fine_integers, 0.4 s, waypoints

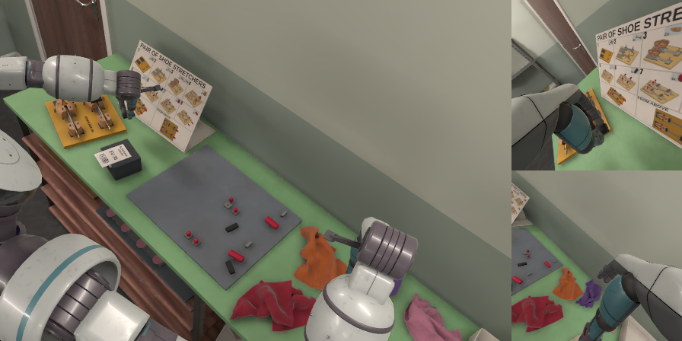R 465 -672 458, 0 0 -100, 100 0 0, 119, tips 21 -14 152, 30 130 154, 6 130 155. L 826 303 157, 0 2 -100, -55 -83 -2, 10, tips 20 -41 153, 33 -71 154, 8 -71 154. Base. Camera -152 -605 1303, 64 23 -74, 46 -88 13
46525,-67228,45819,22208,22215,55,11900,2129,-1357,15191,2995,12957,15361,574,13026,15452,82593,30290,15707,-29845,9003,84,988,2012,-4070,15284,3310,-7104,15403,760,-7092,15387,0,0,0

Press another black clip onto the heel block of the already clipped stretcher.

46516,-67209,45840,22207,22212,25,11900,2124,-1353,15192,2996,12954,15362,572,13023,15453,83007,42151,14401,-29784,8841,-14,0,2374,-7467,13892,3053,-5476,14727,755,-5568,14604,-5,5,-1
